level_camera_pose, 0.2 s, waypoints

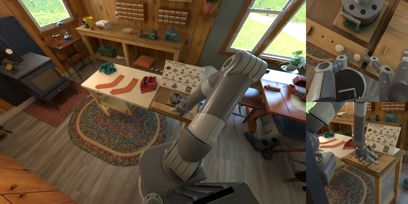R 241 849 552, -2 92 39, 100 0 4, 32, tips 0 -29 175, 30 124 157, 0 27 178, -30 125 157. Base. Camera 894, 0 79 61, 100 0 0
R560712388498592539600500504032t500500500i500500500m500500500r500500500 B500500500

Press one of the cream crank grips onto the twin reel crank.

R560714388498592540600500504033i500499501
